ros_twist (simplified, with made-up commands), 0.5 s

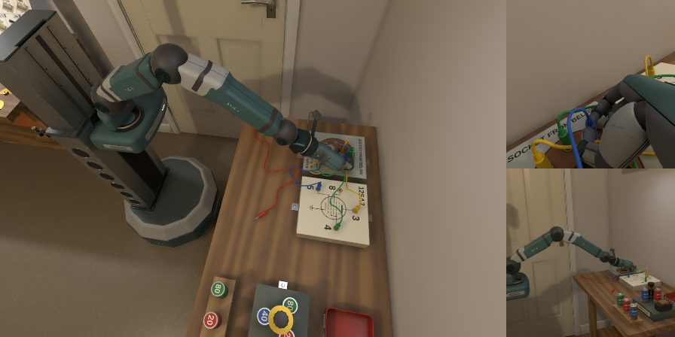R 863 -69 855, 64 47 -61, 59 -81 0, 0, tips 17 36 106, 19 55 110, 7 45 63. Base. Camera 675 -560 1556, -13 50 -85, 98 16 -5

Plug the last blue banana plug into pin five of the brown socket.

twist: {linear: {x: 0.008, y: 0.003, z: -0.003}, angular: {x: 0.03, y: -0.04, z: -0.02}}
gripper: {position: 0.000}
thumb: {thumb_x: 0.000, thumb_y: 0.008, thumb_z: -0.007}
index: {index_x: 0.001, index_y: -0.006, index_z: -0.009}
middle: {middle_x: 0.000, middle_y: 0.000, middle_z: 0.000}
cmd_vel: {linear: {x: 0.000, y: 0.000}, angular: {z: 0.000}}
